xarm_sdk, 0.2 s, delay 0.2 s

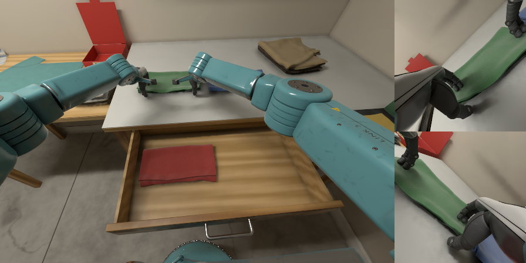R 750 -44 861, 20 1 -98, 98 0 20, 49, tips 15 15 124, 21 79 125, 4 79 125. L 756 164 862, 20 0 -98, -98 0 -20, 49, tips 15 -15 124, 21 -79 125, 4 -79 125. Base. Head -5 52. Camera 170 -7 1289, 61 -5 -79, -9 -100 0
right.set_servo_cartesian([749.9, -43.7, 861.4, 168.6, -0.4, 90.2])
right.set_gripper_position(438)
right.move_thumb(15.2, 14.8, 124.2)
right.move_index(21.3, 79.3, 125.0)
right.move_middle(4.0, 79.3, 124.8)
left.set_servo_cartesian([755.9, 163.9, 861.7, -168.6, 0.2, -90.2])
left.set_gripper_position(435)
left.move_thumb(14.9, -14.9, 124.1)
left.move_index(21.1, -79.0, 125.2)
left.move_middle(4.0, -79.0, 124.8)
base.move(0.0, 0.0, 0.0)
head.move(-5.1, 52.1)

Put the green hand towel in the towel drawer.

right.set_servo_cartesian([755.8, -44.1, 859.9, 166.3, -0.3, 90.3])
right.set_gripper_position(320)
right.move_thumb(15.2, 21.9, 124.2)
right.move_index(21.3, 72.0, 125.1)
right.move_middle(4.0, 72.4, 124.8)
left.set_servo_cartesian([761.8, 164.5, 858.9, -166.3, 0.0, -90.3])
left.set_gripper_position(315)
left.move_thumb(15.0, -22.0, 124.1)
left.move_index(21.1, -70.7, 125.3)
left.move_middle(4.0, -72.1, 124.8)
